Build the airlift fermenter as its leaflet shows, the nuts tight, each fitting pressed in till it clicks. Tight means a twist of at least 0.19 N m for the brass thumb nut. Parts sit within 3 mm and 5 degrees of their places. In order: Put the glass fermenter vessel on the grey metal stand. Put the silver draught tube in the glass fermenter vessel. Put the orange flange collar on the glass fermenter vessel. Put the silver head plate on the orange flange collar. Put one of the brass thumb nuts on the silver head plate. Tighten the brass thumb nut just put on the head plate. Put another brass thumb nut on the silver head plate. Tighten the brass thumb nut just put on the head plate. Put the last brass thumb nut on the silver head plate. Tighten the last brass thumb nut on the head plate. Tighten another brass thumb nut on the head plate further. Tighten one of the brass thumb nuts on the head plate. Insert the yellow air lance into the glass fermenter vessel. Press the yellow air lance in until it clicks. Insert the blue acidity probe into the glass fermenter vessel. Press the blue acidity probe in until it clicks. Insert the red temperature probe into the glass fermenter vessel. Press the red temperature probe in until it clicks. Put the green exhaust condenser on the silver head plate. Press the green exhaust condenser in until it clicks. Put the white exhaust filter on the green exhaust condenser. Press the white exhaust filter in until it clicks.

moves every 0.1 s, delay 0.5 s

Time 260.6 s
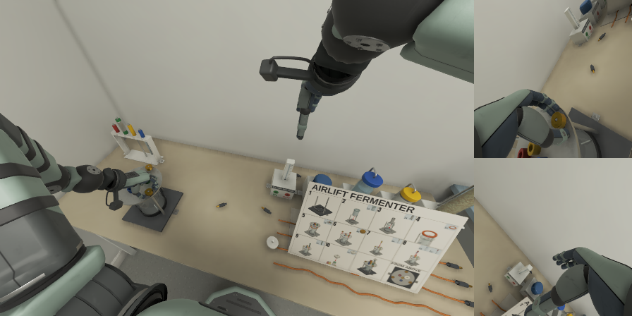C547 R533552325500600499528501596080t513490603i518589604m503590605r489590602e563508247 L421631332500600500460500408033t512483604i520437605m505437605r492466555e422519289

hold
hold
hold
L501499499t501498500i500502500m500502500
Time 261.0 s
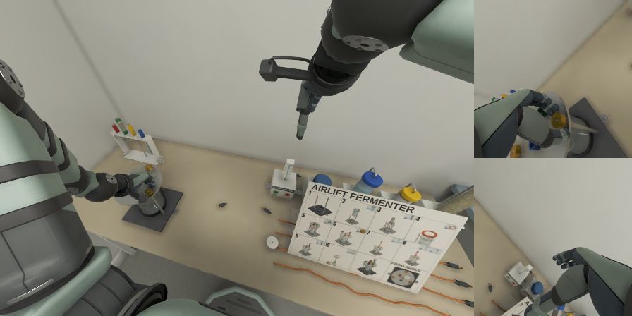C547 R533552325500600499528501596080t513490603i518589604m503590605r489590602e563508247 L420631332500600500499500400033t512483604i520437605m505437605r492466555e429517291

Lt501495500i500506500m500505500
hold
L500499498500502500500t500495500i500505500m500505500
L500499498500512500500t500496499i499502499m500502499
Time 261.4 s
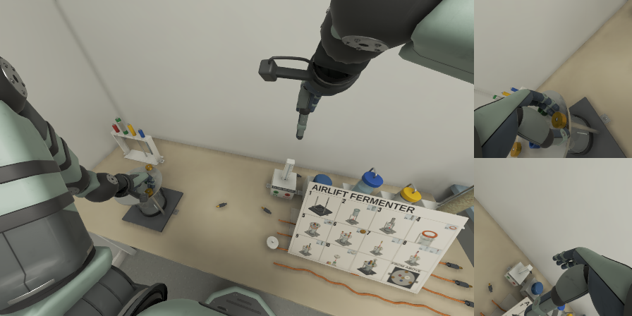C547 R533552325500600499528501596080t513490603i518589604m503590605r489590602e563508247 L421631332500600500499500400033t512483604i520437605m505437605r492466555e430517291

L500499499500525500500t501490497i499504498m500504498r500500498
L500500500500537500500t501484495i499507498m500506497
L500499500500546500500t501486496m500505498r500500497
L501498500500551500500t500486496
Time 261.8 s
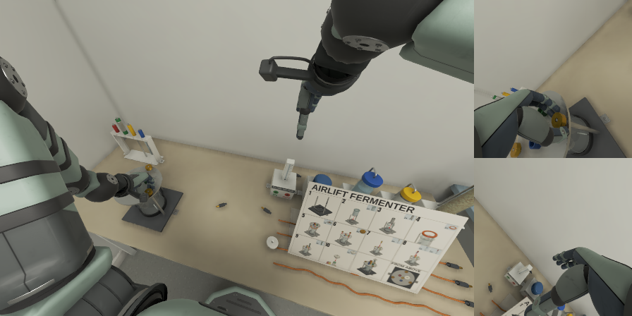C547 R533552325500600499528501596080t513490603i518589604m503590605r489590602e563508247 L421631332500600500498500400026t513480605i520442606m505441605r492466555e429517291

L501499500500552500500t500485495i499508498m500505499r500500498
L501499500500552500500r500500498
L501498499500552500500t500483494i499510497m500507498r500500498
L501498499500552500500t500483495r500500498
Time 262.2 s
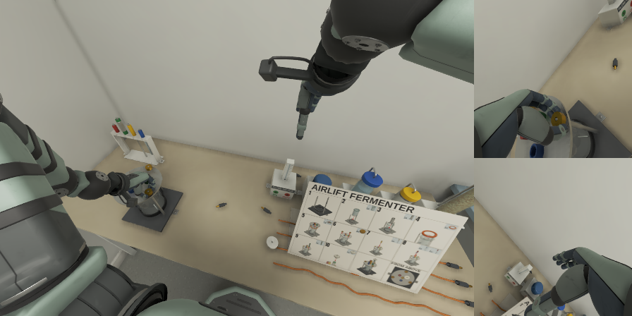C547 R533552325500600499528501596080t513490603i518589604m503590605r489590602e563508248 L420631331500600500467500405019t514476604i520444605m505445604r492466554e421519289

L502499499500552500500
L502499499500551500500t500484495m500506498r500499498
L501498499500551500500t499486496i498509498m500505499
L501498499500551500500t499488497i499507499m500504499r500499498
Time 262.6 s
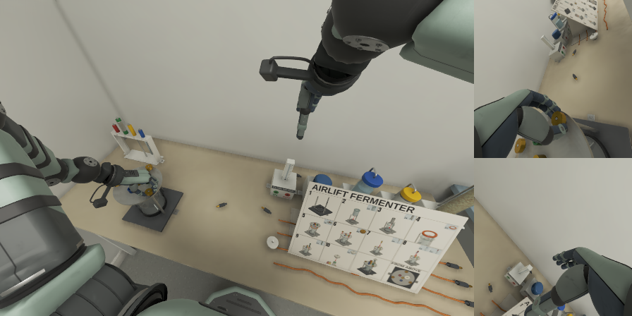C547 R533552325500600499528501596080t513490603i518589604m503590605r489590602e564508247 L421631332500600500408500460018t514476604i520444605m505446604r492466551e415528295

L501499499500551501500t499490498i499506499m500504499
L501499499500551501500t499493498i499505499m500503499r500499499
L501499498500551500500t499496499i499504499m500502499
L501499498500551500500t499497499i500503499m500501499r500500501
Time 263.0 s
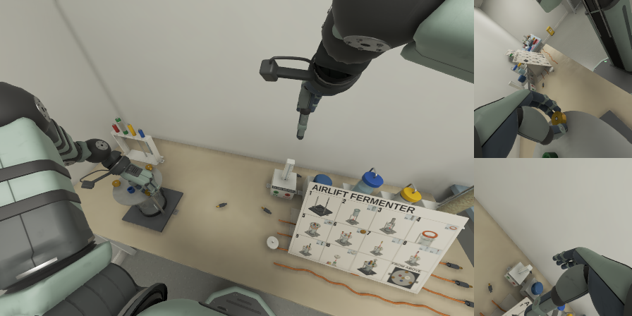C547 R533552325500600499528501596080t513490603i518589604m503590605r489590602e564508247 L421631331500600500403500524018t514476604i520445605m505446604r492466549e418534302

L501499499500550500500t499498499
L501499499500543500500t499498499i500502499r500501503
L501498499500534500500t499499500m500501500r500501502
L500498499500519500500t500499500i500501500m500501500r500500499
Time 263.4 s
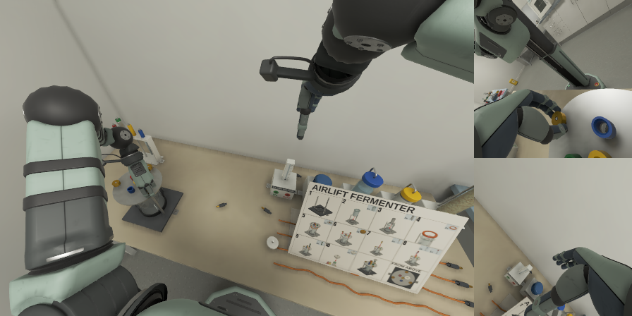C547 R533552325500600499528501596080t513490603i518589604m503590605r489590602e563508247 L420631331500600500452500588019t513476604i520444606m505445605r492464547e438541313

L500499499501507500500t501500500i500501500m500499500r500499498
Lt500501500i499500500
Lm500499500
Lt500502500i500499500m500499500
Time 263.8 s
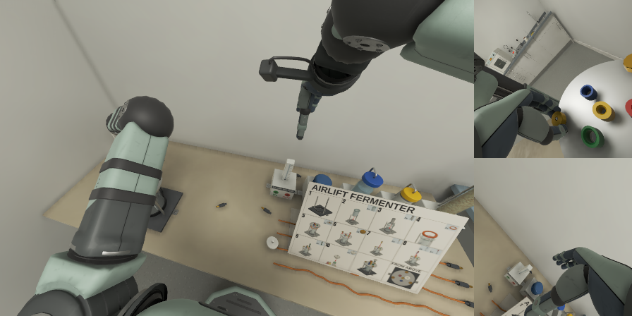C547 R533552325500600499528501596080t513490603i518589604m503590605r489590602e563508247 L420631331500600499516501599020t512477604i520443605m505444605r492465549e465550316

Lt500503500i500497500m500497500
Lt500506500i500494500m500494500r500501502
Li500496500m500494500r500501504
Lm500497500r500501505
